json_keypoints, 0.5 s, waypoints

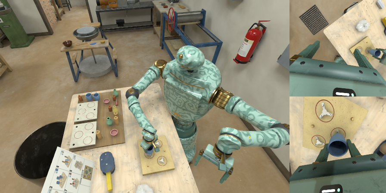R 508 30 863, -1 0 -100, 100 -3 -1, 55. L 481 377 1085, 35 3 -94, 10 -100 0, 110. Base. Camera 844 344 1828, -49 -50 -72, -69 72 -3
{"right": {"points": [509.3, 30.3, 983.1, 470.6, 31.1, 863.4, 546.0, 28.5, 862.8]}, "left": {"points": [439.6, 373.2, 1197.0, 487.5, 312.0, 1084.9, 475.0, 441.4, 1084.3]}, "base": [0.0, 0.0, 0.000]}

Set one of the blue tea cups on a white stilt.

{"right": {"points": [510.2, 32.4, 976.2, 475.2, 33.6, 856.4, 544.3, 31.2, 856.1]}, "left": {"points": [439.4, 372.6, 1197.3, 487.4, 311.3, 1085.2, 474.9, 440.7, 1084.5]}, "base": [0.1, 0.1, 0.000]}
